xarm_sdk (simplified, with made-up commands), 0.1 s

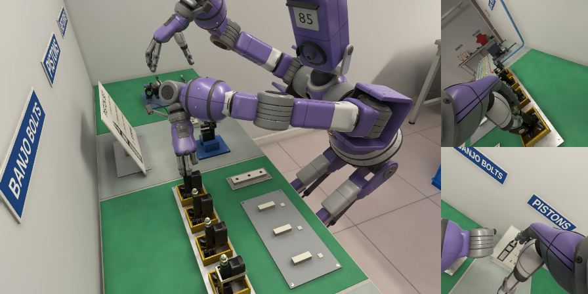R 586 -121 1182, 0 0 -100, 100 0 0, 96, tips 15 -12 123, 21 106 124, 4 106 125, -13 107 122. L 627 66 934, -1 0 -100, -8 -100 0, 21, tips 15 -29 124, 24 -65 126, 6 -65 125, -10 -40 66. Base. Camera 733 726 1491, -26 -76 -59, -94 35 -4
right.set_servo_cartesian([586.1, -120.9, 1182.1, 180.0, 0.0, 90.0])
right.set_gripper_position(850)
right.move_thumb(14.9, -12.0, 123.1)
right.move_index(21.1, 105.6, 124.2)
right.move_middle(3.9, 106.3, 125.3)
right.move_ring(-12.6, 106.7, 121.6)
left.set_servo_cartesian([626.9, 65.8, 933.6, 179.9, 0.5, -4.5])
left.set_gripper_position(187)
left.move_thumb(15.0, -28.8, 124.3)
left.move_index(24.0, -64.8, 125.5)
left.move_middle(6.1, -65.1, 125.3)
left.move_ring(-9.9, -40.1, 65.9)
base.move(0.0, 0.0, 0.0)

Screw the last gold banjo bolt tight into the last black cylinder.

right.set_servo_cartesian([586.2, -120.6, 1182.0, 180.0, 0.0, 90.0])
left.set_servo_cartesian([626.6, 66.4, 931.9, 180.4, 0.7, 8.0])
left.set_gripper_position(185)
left.move_thumb(15.1, -28.8, 124.5)
left.move_index(23.6, -65.5, 125.6)
left.move_middle(5.9, -65.1, 125.3)
left.move_ring(-9.9, -40.1, 66.0)
base.move(0.0, 0.1, 0.0)
